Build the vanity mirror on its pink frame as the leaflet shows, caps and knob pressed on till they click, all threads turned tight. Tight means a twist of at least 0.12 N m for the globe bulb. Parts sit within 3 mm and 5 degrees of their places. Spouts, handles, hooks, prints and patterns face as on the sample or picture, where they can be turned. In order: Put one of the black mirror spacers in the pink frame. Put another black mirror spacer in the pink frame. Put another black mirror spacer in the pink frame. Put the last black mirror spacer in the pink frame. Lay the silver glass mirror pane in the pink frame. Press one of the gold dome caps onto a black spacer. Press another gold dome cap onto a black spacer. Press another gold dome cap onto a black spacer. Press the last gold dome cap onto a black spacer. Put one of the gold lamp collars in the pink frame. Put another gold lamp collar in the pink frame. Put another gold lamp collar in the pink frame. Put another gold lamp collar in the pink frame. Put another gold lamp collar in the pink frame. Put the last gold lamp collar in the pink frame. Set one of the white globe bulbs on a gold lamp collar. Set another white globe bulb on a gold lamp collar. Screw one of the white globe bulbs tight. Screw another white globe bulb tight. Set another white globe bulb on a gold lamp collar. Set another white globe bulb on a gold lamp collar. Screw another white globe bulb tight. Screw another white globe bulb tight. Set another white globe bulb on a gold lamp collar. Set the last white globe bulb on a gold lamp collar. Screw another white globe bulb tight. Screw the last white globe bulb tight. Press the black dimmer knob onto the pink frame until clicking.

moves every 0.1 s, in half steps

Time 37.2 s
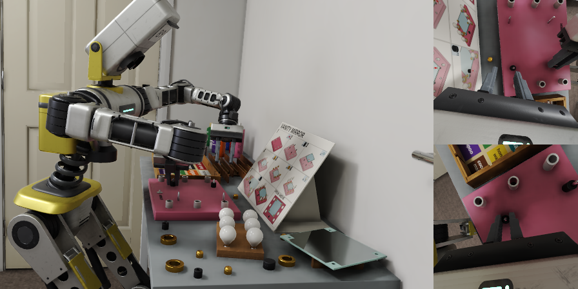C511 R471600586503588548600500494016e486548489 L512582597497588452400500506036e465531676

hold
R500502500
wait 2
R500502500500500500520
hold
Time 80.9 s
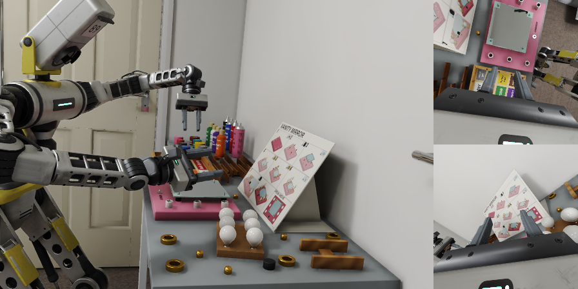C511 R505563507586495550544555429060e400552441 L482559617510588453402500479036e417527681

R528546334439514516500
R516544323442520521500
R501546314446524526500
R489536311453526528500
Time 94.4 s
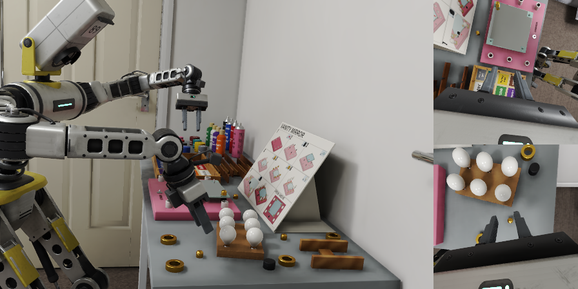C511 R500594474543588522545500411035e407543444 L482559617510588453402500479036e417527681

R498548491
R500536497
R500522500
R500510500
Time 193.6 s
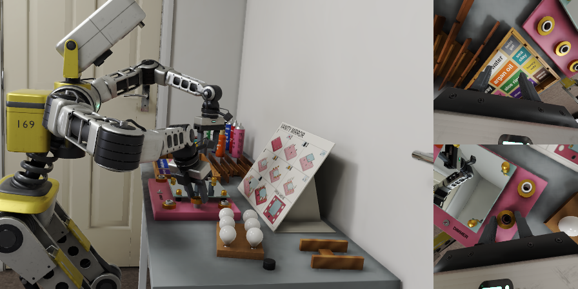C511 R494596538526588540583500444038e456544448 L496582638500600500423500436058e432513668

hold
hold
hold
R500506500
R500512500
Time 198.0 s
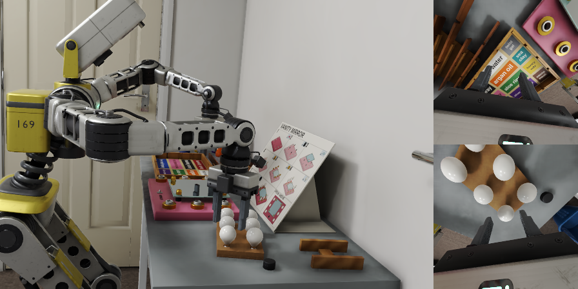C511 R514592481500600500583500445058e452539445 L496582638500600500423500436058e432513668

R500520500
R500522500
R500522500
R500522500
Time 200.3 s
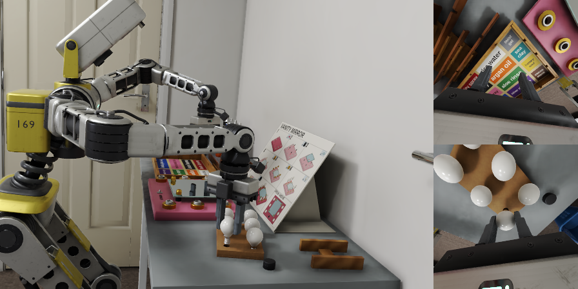C511 R514593481500600500583500445036e452539445 L491582640500600500427500432058e429513670

R499406506500496500500 L418500525500476500500
R498400522500494500500 L406500527500472500500e416520552
R495406542 L406498527500472500500
R491430569498494501500 L415500525500474500500
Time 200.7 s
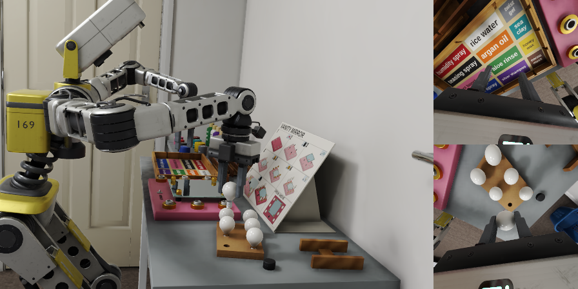C511 R513573488500600500585500448036e454534447 L471581646501600500442500419058e412516681

R488458590498494501500 L427500521501478502500e431538532
R488484603500494500500 L449500516500484503500
R487502608500494500500 L468500511500488503500
R485510609500494500500 L484500505
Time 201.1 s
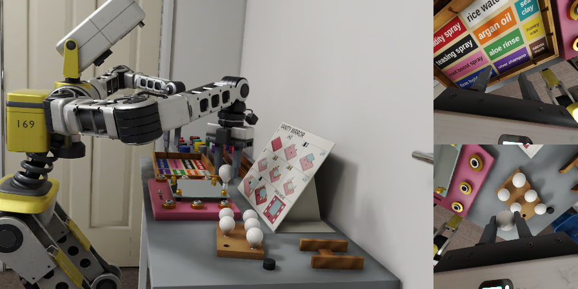C511 R511570507500600500587500451036e464532455 L462581649500600500451500413058e400522686

R487510611500494500500
R487510611e543492563 L500500500
R485510609500496500500
R485508609502494499500
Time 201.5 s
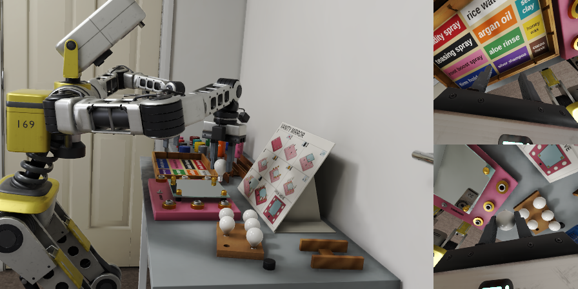C511 R508572531500600499589500455036e474530469 L461582649499600500452500412058e400522686

R485508609503494500500
R485508609501494502500
R485510609500494500500
R485510609502494499500
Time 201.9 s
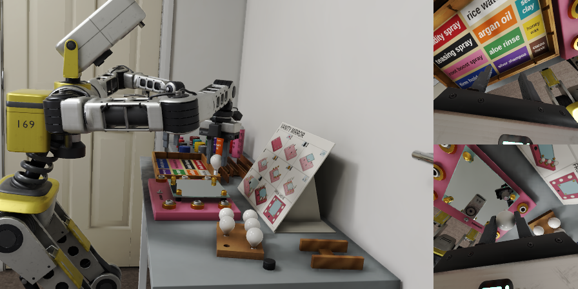C511 R505574558500600500591500459036e481530488 L461582649499600500452500413058e400522686

R487508608502494499500
R485508609500494500500
R487510611500494500500
R485510609502494499500
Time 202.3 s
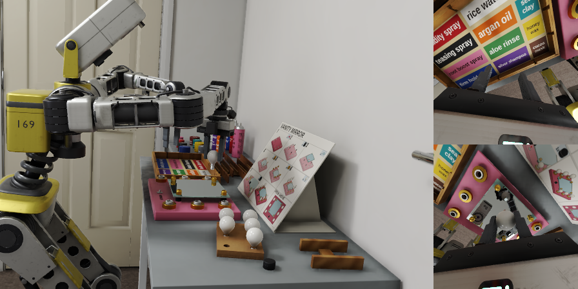C511 R502576582499600500593500463036e483530511 L461582649499600500452500413058e400522686

R486510607502494499500
R488508597
R490510583500496500500
R492522563
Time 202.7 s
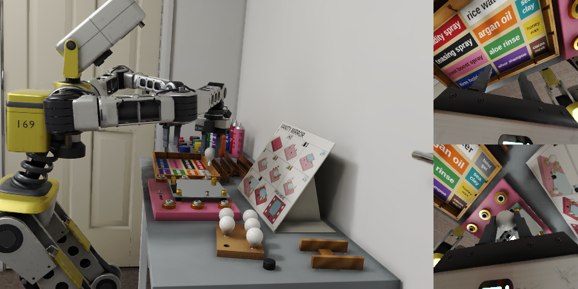C511 R499578602499600499594500467036e478531532 L461582649499600500452500413058e400522686

R494534543502496499500
R499538521
R501534507
R501524502
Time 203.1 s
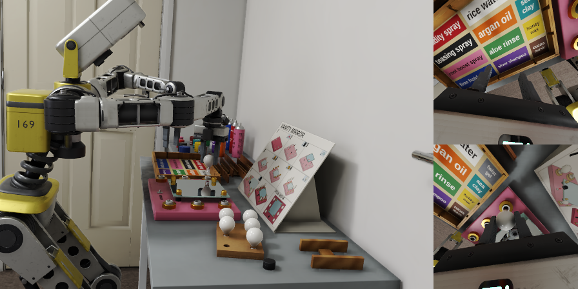C511 R499585606500600500595500468036e476534538 L461582649499600500452500413058e400522686

R500512500
R500506500
R500504500
R500504500
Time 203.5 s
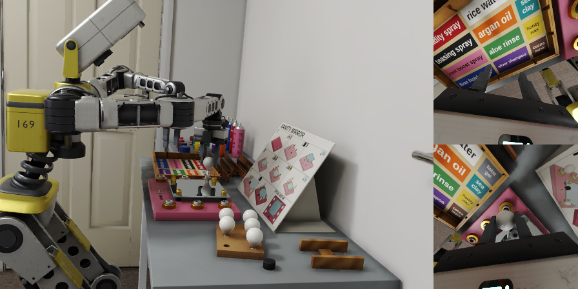C511 R499587606500600500595500468036e476535538 L461582649499600500452500413058e400522686

hold
hold
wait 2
R502504499
R502506499
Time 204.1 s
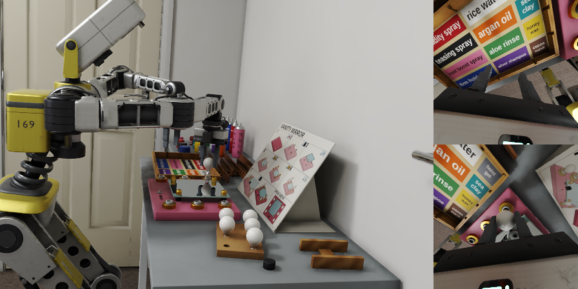C511 R499588606500600500595500468036e476536538 L461582649499600500452500413058e400522686

R502510499
R502510499
R500512500
R500514500
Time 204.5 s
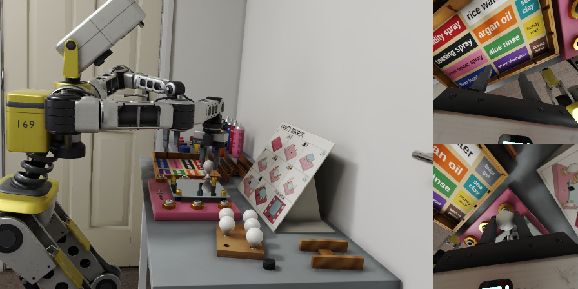C511 R499591606500600500595500468036e476537538 L461582649499600500452500413058e400522686

R500512500
R500506500
R500502500
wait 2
R500502500500500500521
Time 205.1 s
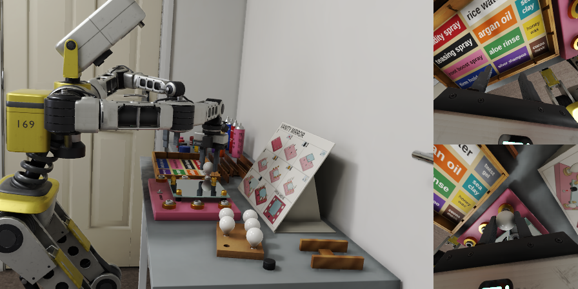C511 R499592606500600500595500468036e476538538 L461581649499600500452500413058e400522686

hold
hold
hold
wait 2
R500480500500498500500
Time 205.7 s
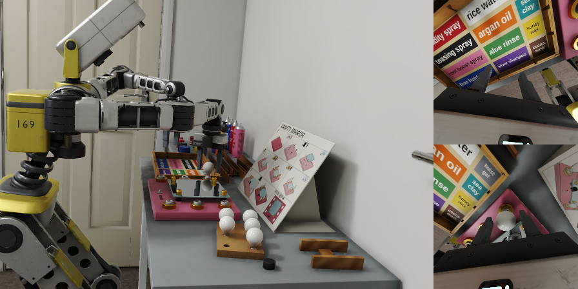C511 R499592606500600500595500468057e476538538 L461582649499600500452500413058e400522686

R502458499500494500500
R502438493500486500500
R503430482500480500500
R505436462500478500500
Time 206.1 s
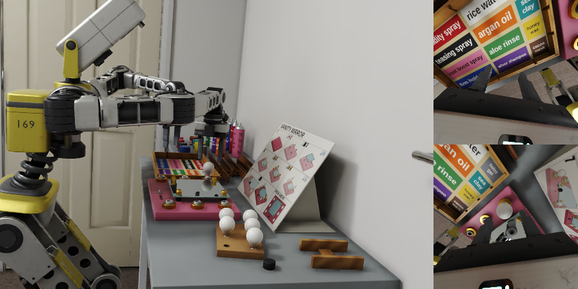C511 R500580604500600500597500477057e476532536 L461582649499600500452500413058e400522686

R509452441500476500500
R514476422500474500500
R516498408498472501500
R516512399498472501500
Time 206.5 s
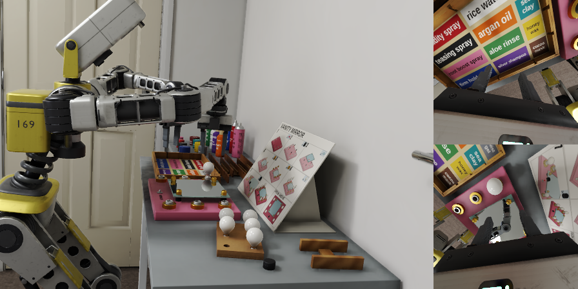C511 R502574588500600500600500496057e481529520 L461582649499600500452500413058e400522686

R518516398500472500500
R518516395500470500500
R517516397498470501500
R517516397498470501500
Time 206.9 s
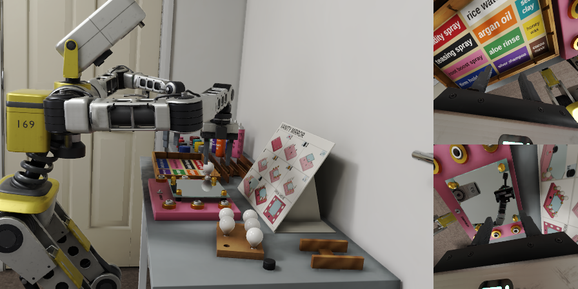C511 R506577566500600500598500518057e483532498 L461582649499600500452500413058e400522686

R517516397498470501500
R518516395498470501500
R520516397500470500500
R518516398500470500500
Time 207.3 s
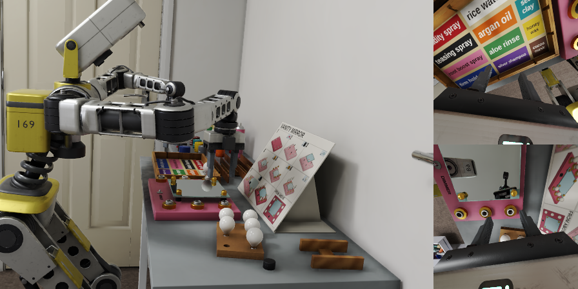C511 R509581543500600500592500540057e478535478 L461582649499600500452500413058e400522686

R517516397500470500500
R516514399498472501500
R516514405498474501500
R514514422500476500500
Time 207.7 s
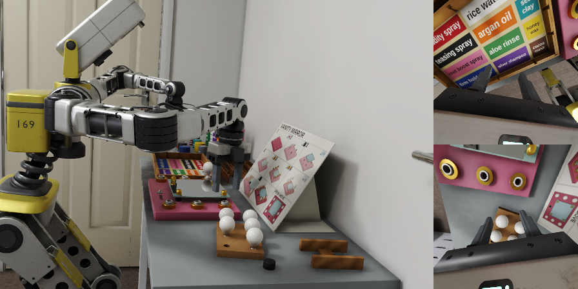C511 R513584521500600500581500558057e470537463 L461582649499600500452500413058e400522686

R511516440500482500500e475502466
R506522467500490500500e486502480
R502526486499496498500e495504491
R500522497
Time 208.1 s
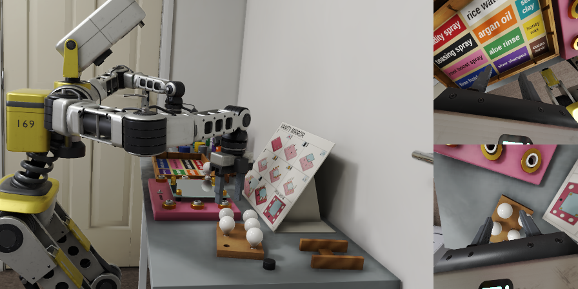C511 R514588513500600501576500566057e466538458 L461582649499600500452500413058e400522686

R500510500
R500504500
hold
hold
R497508500
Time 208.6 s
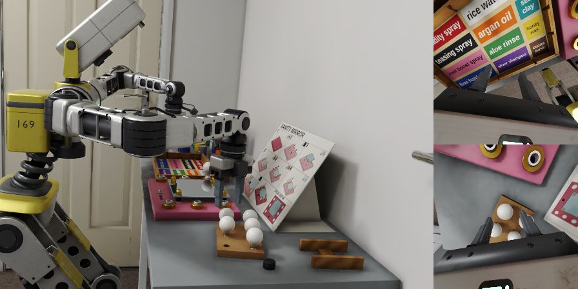C511 R514590512500600500575500566057e466539458 L461581649499600500452500413058e400522686

R497516500
R499520498
R499520498
R500522500
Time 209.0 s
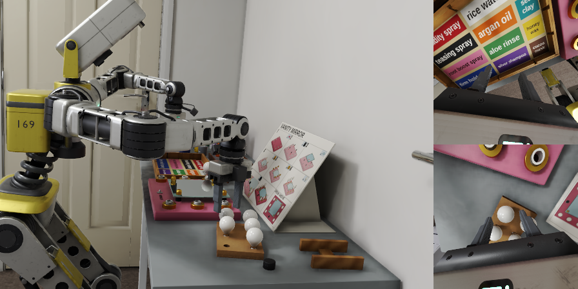C511 R514594512500600500575500566057e466540458 L461582649499600500452500413058e400522686

R500522500
R500522500
R500520500
R500516500500498500500
